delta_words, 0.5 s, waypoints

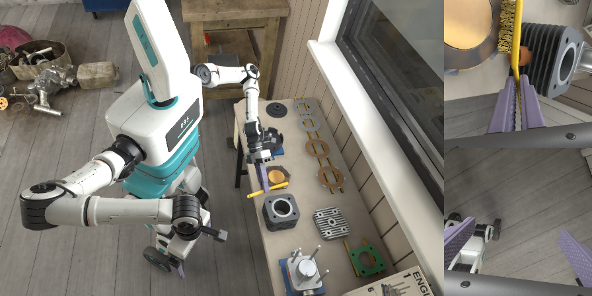R -73 882 311, 0 100 0, -48 0 -88, 128. L 194 1126 666, 22 64 -74, 43 -74 -51, 7. Base. Camera 1188, 1 79 62, 100 -1 0

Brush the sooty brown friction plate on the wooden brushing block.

R right 0 L left 19 down 2 away 9 tipleft 1 close 7 B500500500
